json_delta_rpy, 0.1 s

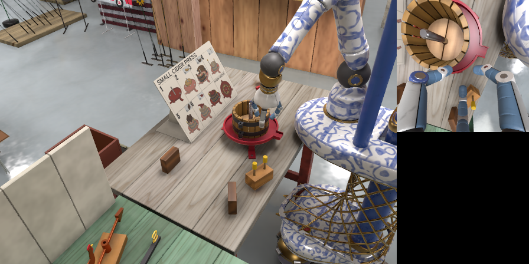R 251 285 169, 16 -14 -98, -98 11 -18, 46, tips 0 -31 147, 27 15 146, -27 15 147. Base. Camera -268 1154 914, 55 -55 -62, -75 -66 -8

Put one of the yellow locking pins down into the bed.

{"arm": {"position": {"x": -6.9, "y": 15.7, "z": -2.8}, "rotation": {"roll": 4.9, "pitch": 0.6, "yaw": -4.0}}}
